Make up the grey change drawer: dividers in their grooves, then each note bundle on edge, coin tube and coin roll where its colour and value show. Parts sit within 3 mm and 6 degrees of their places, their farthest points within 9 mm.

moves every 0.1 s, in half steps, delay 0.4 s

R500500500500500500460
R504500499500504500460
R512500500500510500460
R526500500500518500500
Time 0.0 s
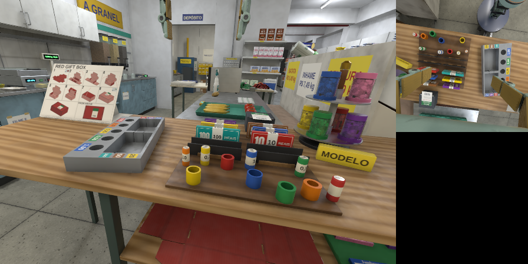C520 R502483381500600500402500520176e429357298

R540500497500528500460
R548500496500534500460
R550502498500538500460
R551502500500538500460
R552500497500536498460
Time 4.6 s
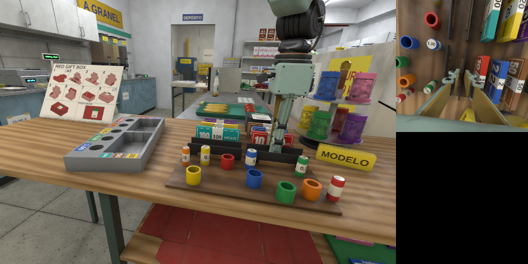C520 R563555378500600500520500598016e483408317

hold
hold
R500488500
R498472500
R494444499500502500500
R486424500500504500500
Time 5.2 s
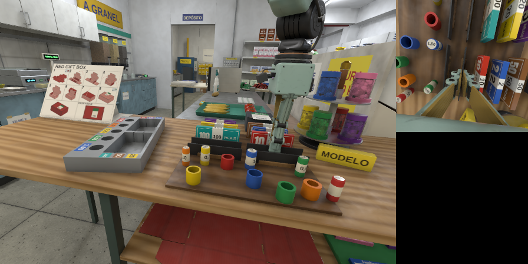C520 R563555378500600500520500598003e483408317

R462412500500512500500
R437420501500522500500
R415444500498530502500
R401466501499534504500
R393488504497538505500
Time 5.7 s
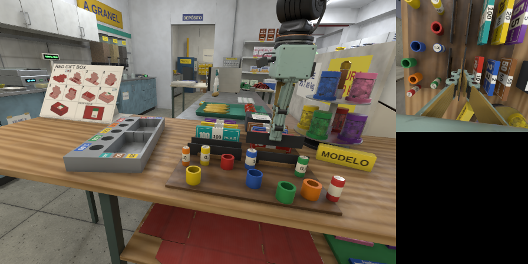C520 R560543378500600500523499597003e480402315

R393494502499538504500
R393500502499538504500
R391500500499538504500
R391500502499538504500
R391502502499538504500
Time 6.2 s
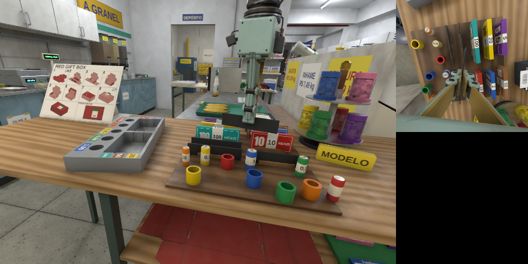C520 R537532378502600501550499586003e463384312

R393502502499536504500
R391500502499536504500
R393500504501538504500
R393500502501538504500
R393500502499538504500
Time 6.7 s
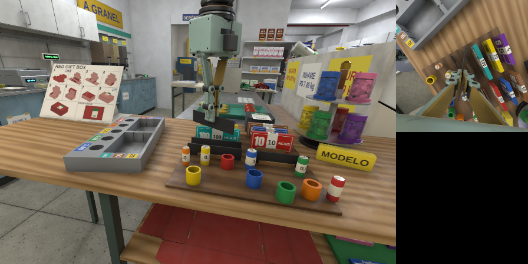C520 R508532379501600500577499564003e447373312

R393500502499538504500
R393502502499538504500
R395504502501536504500
R405512502501532504500
R421524501501528504500
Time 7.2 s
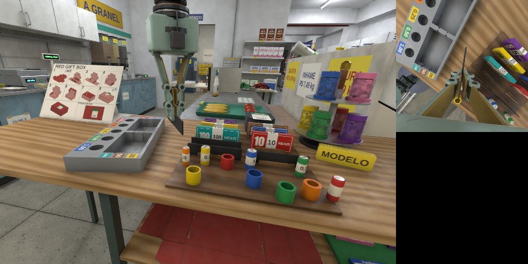C520 R480532380502600501594498534003e431365311

R443542501499520504500
R464552502499512504500
R482550501
R494534501500502502500
R498516500
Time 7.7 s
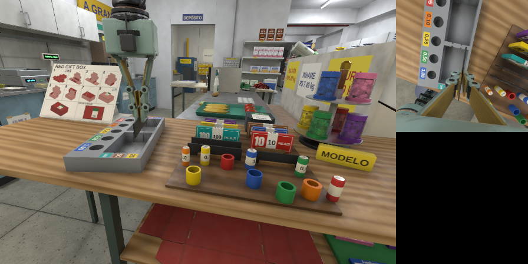C520 R458535380502600501600498507003e418360312

hold
hold
hold
R500502500
R500506500
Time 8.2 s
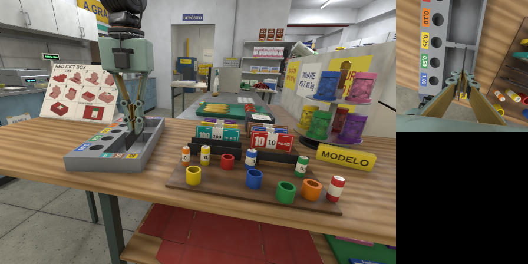C520 R453545380500600500600500502003e420365319

R500510500
R500512500
R500510500
R500508500
R500506500
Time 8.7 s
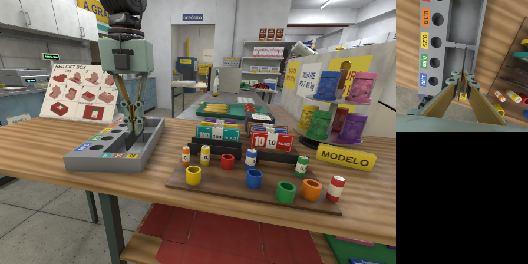C520 R453545380500600500600500502003e420365319

hold
hold
hold
R500512500
R500526500
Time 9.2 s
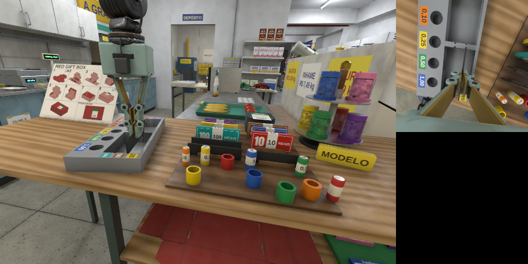C520 R453548380500600500600500502003e421366320

R500536500
R500538500
R500534500
R500528500
R500518500
hold
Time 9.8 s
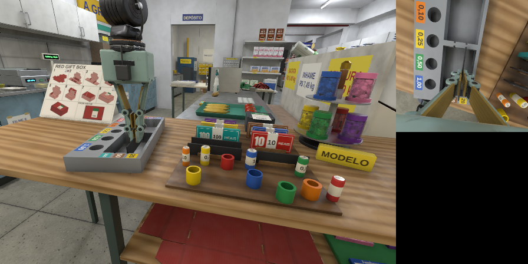C520 R453552380500600500600500502003e422368323

hold
R500504500500500500510
hold
hold
hold
hold
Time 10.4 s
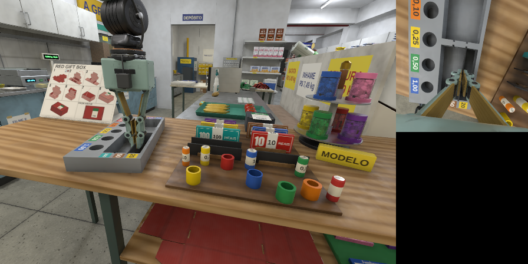C520 R453556380500600500600500502003e424371326

hold
hold
R500486500
R500468500
R502440500
R508424499500498500500
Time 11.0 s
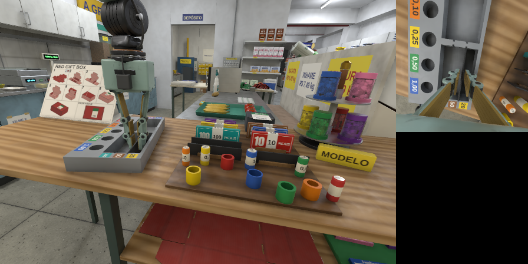C520 R453557380500600500600500502016e424371326

R530422497500490500500
R556438493500480500500
R583466488498470502500
R601484485498464502500
R611498485498460500500
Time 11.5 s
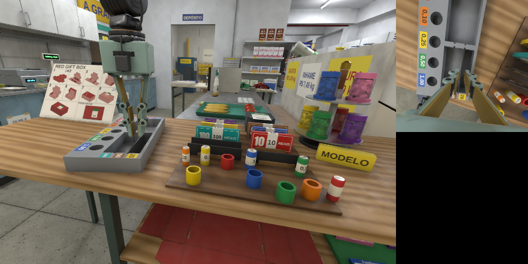C520 R454544380501600501600499503016e420365319

R611502485500460498500
R611502485499460496500
R613502483499460496500
R611502485499460496500
R611504485499460496500
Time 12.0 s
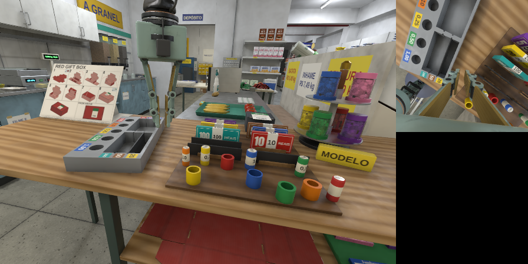C520 R477537377498600500595501532016e430365312

R611502485501460496500
R611502485501460496500
R611500483499460496500
R611502485499460496500
R611504485499462496500
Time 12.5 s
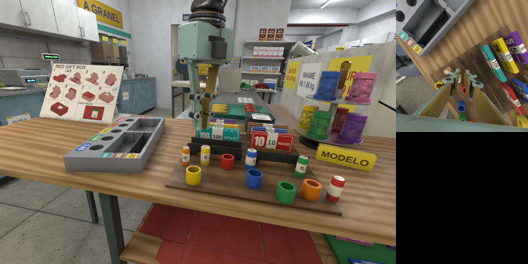C520 R503537373498600500579501561016e446372310

R611504485501462496500
R609504486501460496500
R605504484501462496500
R589516487501468496500
R571530490499474496500
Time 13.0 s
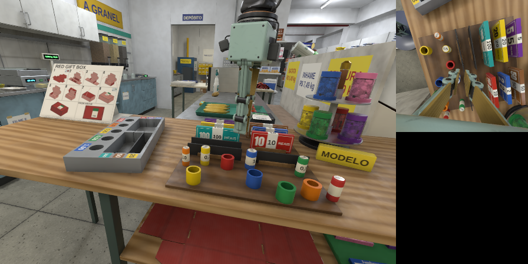C520 R535537369498600500549501587016e462381308

R546534494499484496500
R524532498499492496500
R508518501
hold
hold
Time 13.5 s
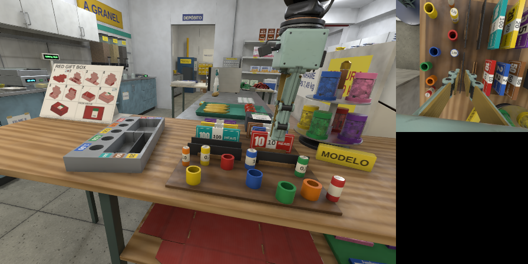C520 R558541365498600500522501598016e476393307

hold
R498512500
R498526500
R500544500
R500552500
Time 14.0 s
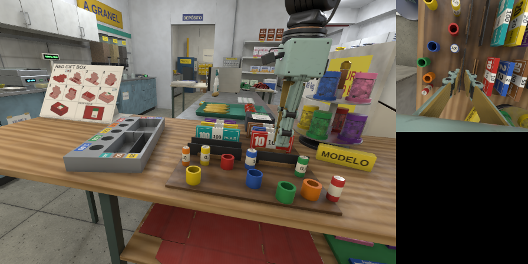C520 R560544365500600500520500598016e479396308

R500544500
R500528500
R500512500
hold
hold
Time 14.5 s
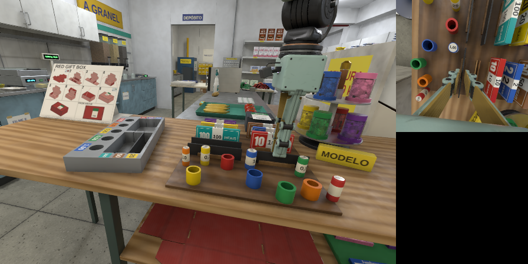C520 R560553365499600499520501598016e481399310

hold
R500500500500500500484
hold
hold
hold
hold
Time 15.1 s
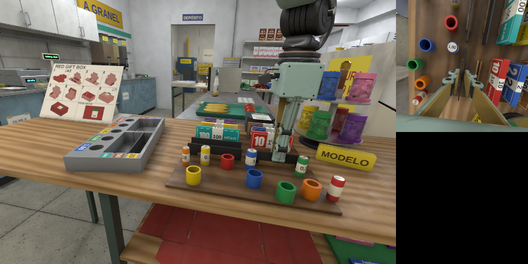C520 R560555365500600500520500598016e482401310

hold
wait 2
R500488500
R498470500
R492440499500502500500
R484420501500506500500
